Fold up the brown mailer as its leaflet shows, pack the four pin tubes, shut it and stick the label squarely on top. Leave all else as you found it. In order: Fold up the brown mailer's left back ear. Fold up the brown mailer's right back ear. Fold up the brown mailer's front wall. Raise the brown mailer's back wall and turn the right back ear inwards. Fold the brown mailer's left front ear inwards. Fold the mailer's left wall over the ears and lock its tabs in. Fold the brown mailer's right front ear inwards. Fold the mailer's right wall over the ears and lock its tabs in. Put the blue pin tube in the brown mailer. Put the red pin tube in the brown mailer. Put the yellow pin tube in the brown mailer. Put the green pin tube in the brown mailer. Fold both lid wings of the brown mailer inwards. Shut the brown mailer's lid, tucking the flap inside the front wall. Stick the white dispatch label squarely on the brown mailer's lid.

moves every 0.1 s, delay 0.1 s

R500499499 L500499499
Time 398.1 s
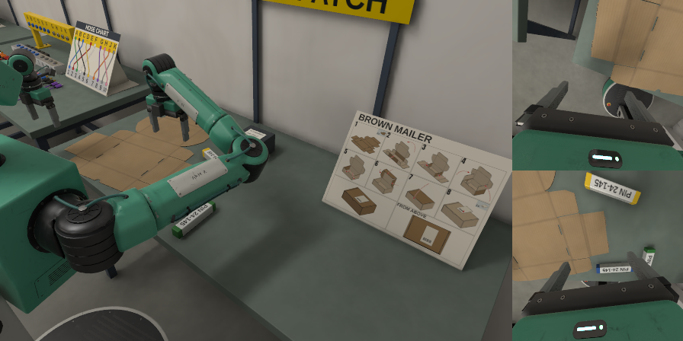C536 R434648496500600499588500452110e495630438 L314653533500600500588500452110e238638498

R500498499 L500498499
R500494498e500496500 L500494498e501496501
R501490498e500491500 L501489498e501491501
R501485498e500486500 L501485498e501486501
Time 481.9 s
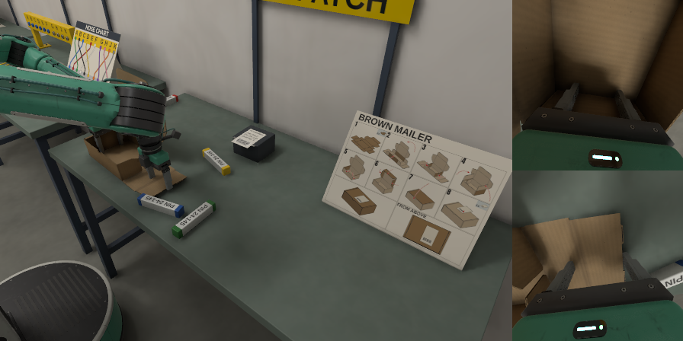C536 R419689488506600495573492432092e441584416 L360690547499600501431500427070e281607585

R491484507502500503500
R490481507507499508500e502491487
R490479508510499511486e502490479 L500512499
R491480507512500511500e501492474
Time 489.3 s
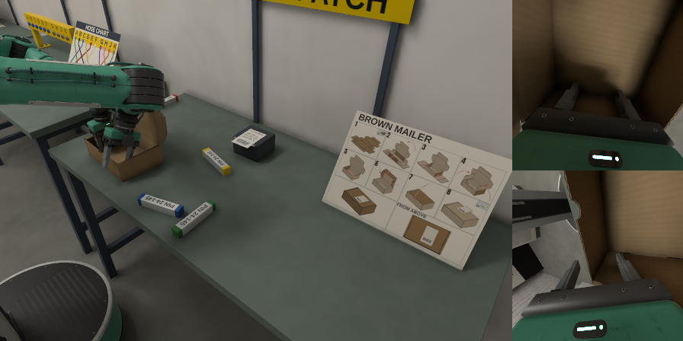C536 R381679496470586458558551564071e434586447 L361690547500600500431500428070e281607585

R512501484e502494498 L492512507500500500500
Re501496500
hold
hold
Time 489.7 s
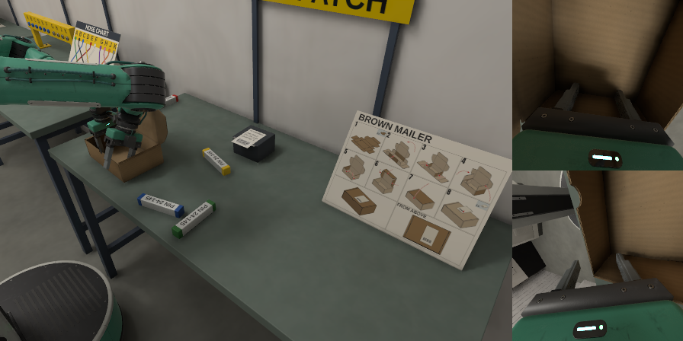C536 R383678493470585456557552563070e435584446 L361690547500600500431500427070e281607585

R505505494
R506508495
R505512495497502497500
R504515496498502498500
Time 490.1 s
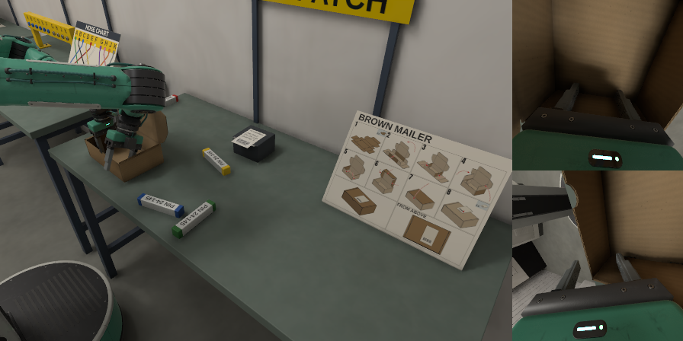C536 R383680493470585456557553562070e435585446 L361690547500600500432500427070e281607585

R504515497
R503513497497502497500
R504512496494502495500
R505511494491501494500
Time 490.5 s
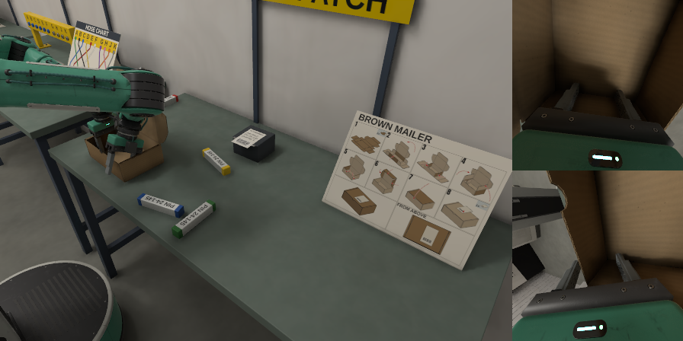C536 R383684494471586458560551562070e434588446 L361690547500600500432500427070e281607585

R506510493490501494500
R506509492490500496500
R503509494495500501500 L494512505
R500509497500500506500 L496512503
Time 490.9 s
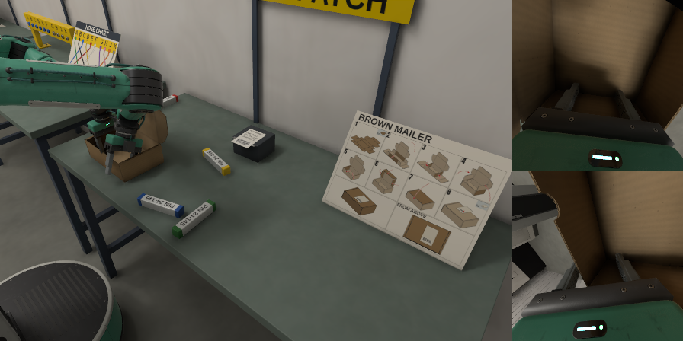C536 R383684494477586454563549560069e433588450 L361690547500600500432500427070e281607585

R499508498
R500508497497501504500
R500507497
hold
R500504497498501504500 L496510503
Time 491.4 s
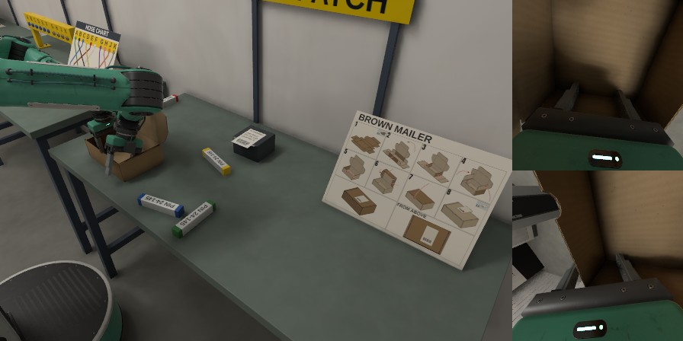C536 R383685494475586456561549562070e433588449 L361690547500600500432500427070e281607585

R499488499504500503497e506491489 L496499502
R498468502512499501500e513476478 L496485501499501500497
R499446503520501494500e518460467 L497465498
R502438497524503488500e518456458 L495450494
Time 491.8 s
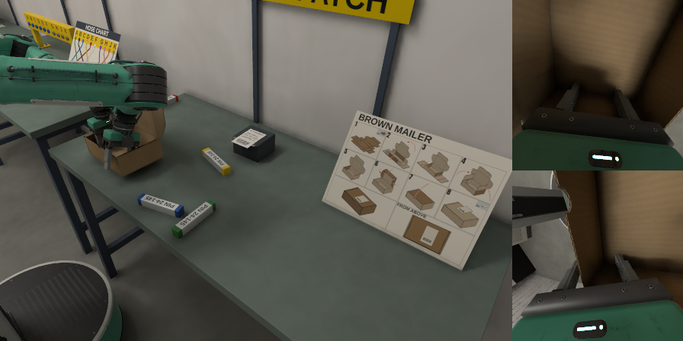C536 R383677496477591466559541569067e436584446 L361685547501600499431500427067e280606586

R519458480520500489500e515466447 L497445491
R538486463511494494500e511480438 L496448493501499500500
R549500456507491496500 L477466508500491498500
R550501456506491496500 L454484525500482496500
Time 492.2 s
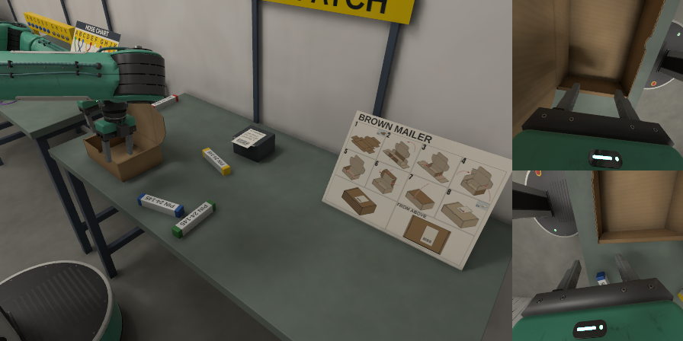C536 R394663485490599489559515579067e442569424 L359663544501600500433501426067e280596590

R547500455505490496500 L441493535500477495500e426490515
R546499455505490496500 L442494539500475495500
R548500455505490496500e485494435 L456495547500475494500
R546502458505491496500e482496442 L472497555500476494500
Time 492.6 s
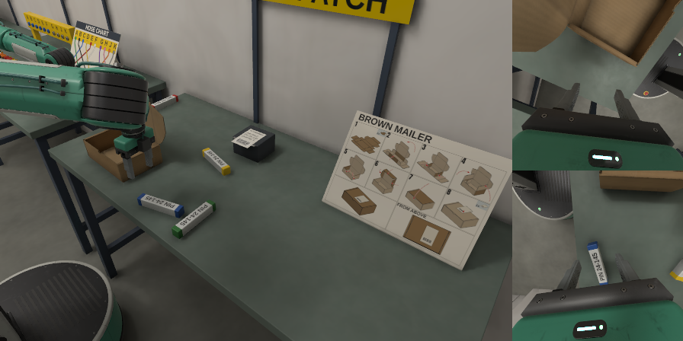C536 R415663466496600497547505588067e441566392 L335659560509600502463505407067e251591596

R529502474503494497500e488498466 L493499562500476495500
L512501563500475495500
R500500500 L530502559500475494500
R499500501 L542502553500476494500
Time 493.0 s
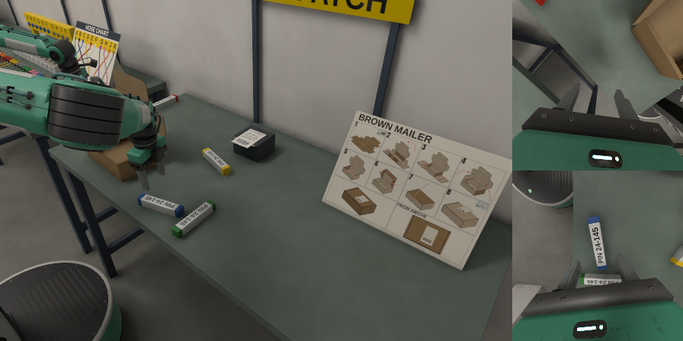C536 R426663457499600500541500591067e435565375 L334659586516598507500507400067e235588595

L549500547501476494500e541508502
L552500543501476495500e547506501
L553502542501477495500e551508498
L554503542501477494500e554510494
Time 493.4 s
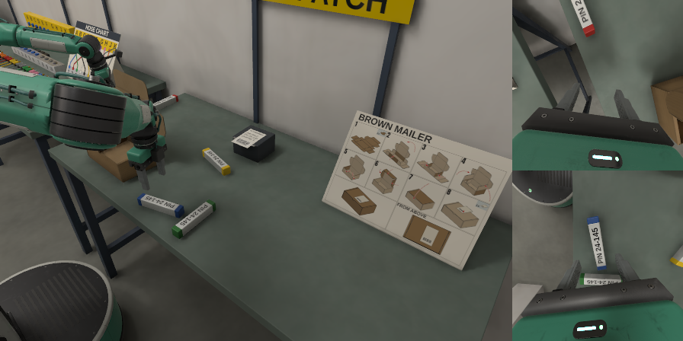C536 R426664457499600500541500591067e435565375 L355660607520597513536505407067e250591596

R499499500 L555504541502477494500e557510490
L555504540502477494500e562508486
L554504539501478494500e566504482
L551504537501479494500
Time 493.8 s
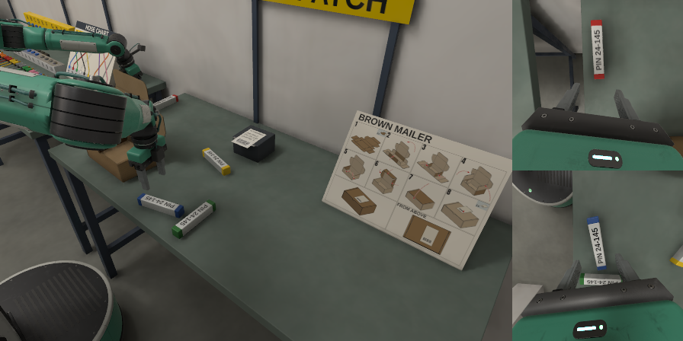C536 R426663457499600500541500591067e435565375 L378662626522595522566502425067e273594592

L533501522501486496500
L512499506
hold
hold
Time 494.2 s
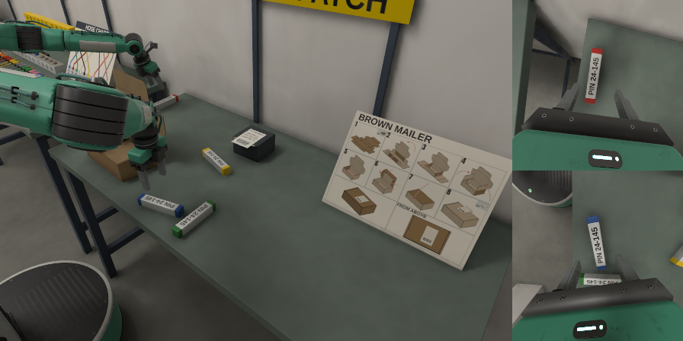C536 R426664457499600500541500591067e435565375 L389663635522594525577499436067e292595586

L499500499501500500500
hold
hold
R499500500
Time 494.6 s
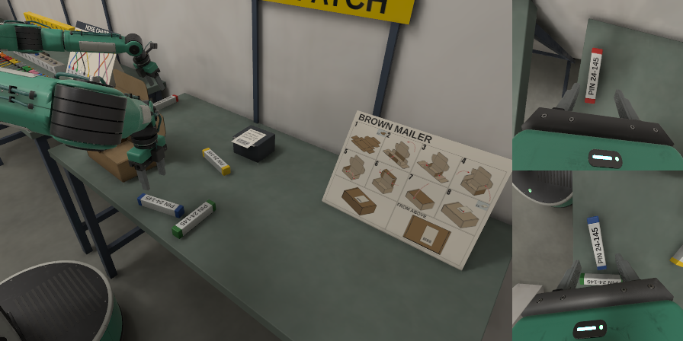C536 R426664457499600500541500591067e435565375 L389663635522594526577500436067e292595586

hold
hold
hold
R499519499 L496518502500499500500
R498539499 L494537504500498500500
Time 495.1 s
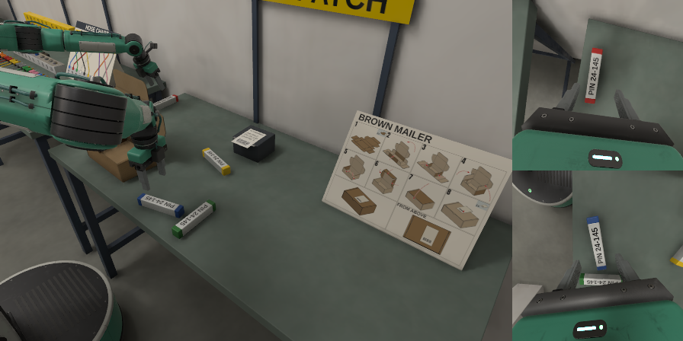C536 R426664457500600500541500591067e435565375 L389663635522594526577500437067e292595586

R498547500e506522519 L495547504500498500500
R499543501 L497543503500498499500
R498533500 L497533501
R498521500501500499460 L497520499501500499460
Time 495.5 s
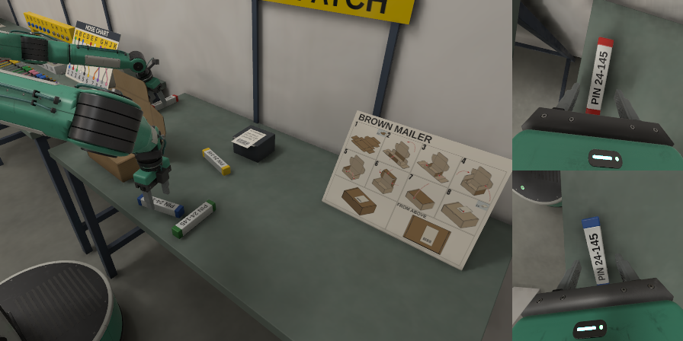C536 R426684457499600500541501591067e438573382 L388683637521594526579500439067e296603580

R498510500501500499460 L498509498501500500460
R499502499500500500460 L498502500500500500460
R500499500500500500478 L499498500500500500477
hold
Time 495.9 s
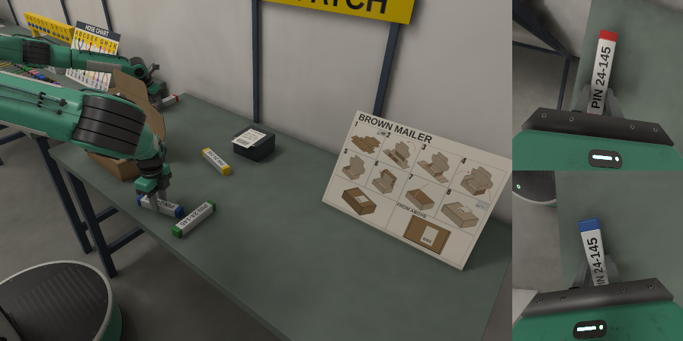C536 R426688457499600500541500591029e438576385 L387687637521594527579500439029e299606578

hold
R498495500500500500492 L499494499500500500492
R499475500 L499475499
R499453500500501500500 L497453499500502499500e484479520
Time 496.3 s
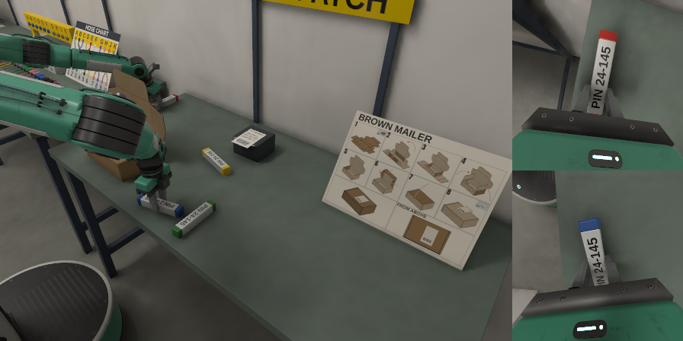C536 R426687457499600500541500591029e438575384 L388686636520594527579500439029e298605578

R496441501500506500500 L491438497500512499500
R491442507500511500500 L482437493500522500500
R481457524500514500500 L465456484500528500500
R472475541500514500500e515496543 L448479474499530500500e431493521
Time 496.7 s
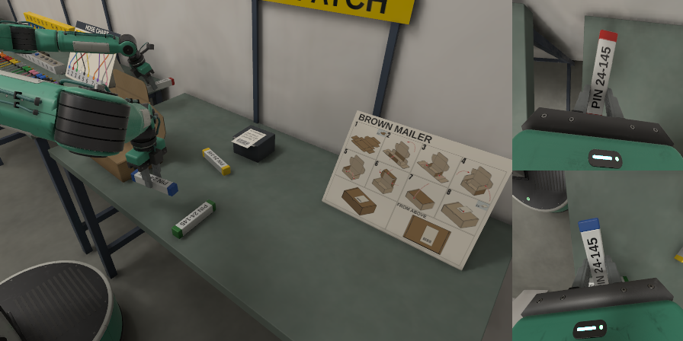C536 R424664460500600501551499586029e436568376 L383661634526594522564500423029e285596589

R466489551499514500500e518500561 L439494470499529500500e426496515
R467495548500512500500e514504561 L436498467499527500500e429496508
R478499528500507500500e507504538 L437499463499527500500e432496502
R491499508 L439498459500527500500e437493498
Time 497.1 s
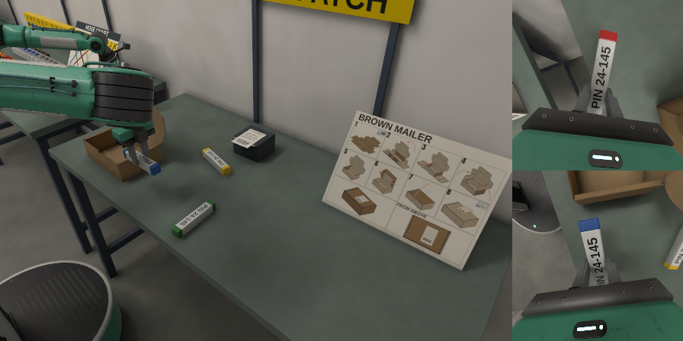C536 R410660479500600500566500575029e442568397 L358659621533594509526500404029e253593595

L442498454500526500500e443491495
R501498498501500500500 L446498451499527500500e449490493
L450499448499528500500e456491491
R500499500 L457500445500528500500e464492491
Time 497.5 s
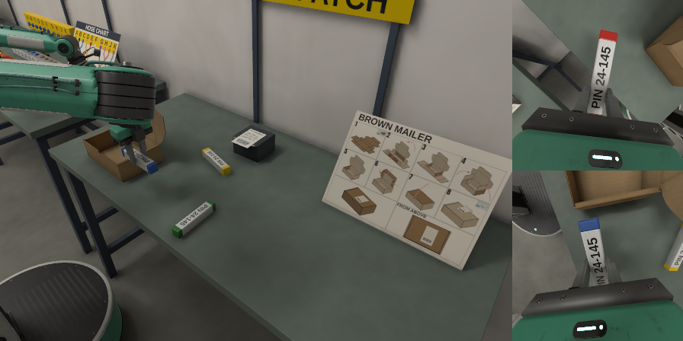C536 R410660480500600500567500574029e442569400 L334658601534594496487500401029e227589593

L472500438500528500500e481495495
L489499432499529500500
L505498430499528500500
L515498435500525500500
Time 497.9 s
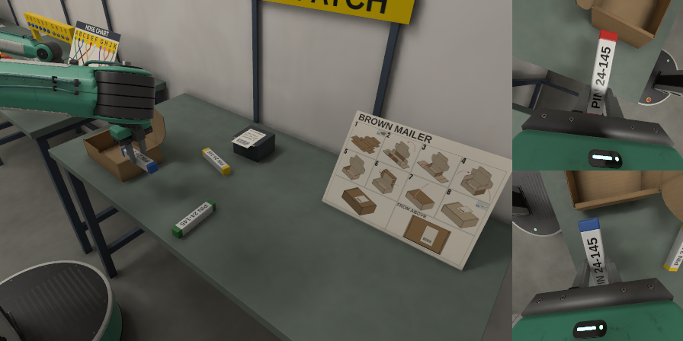C536 R409660480500600500567500574029e442569400 L325659574529594482447500415029e218587591

L512499459500516500500
L503499485
L498498498
hold
